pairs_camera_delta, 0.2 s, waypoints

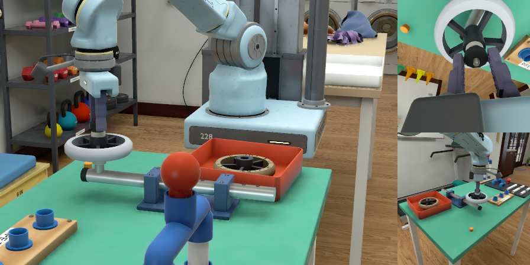R -179 -24 1152, -1 96 26, 38 25 -89, 30. Camera 1198, 1 -97 -26

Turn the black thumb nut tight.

position x=+8 y=+1 z=-1 rotation rx=-0.3 ry=+30.1 rz=+8.1 grip=-30
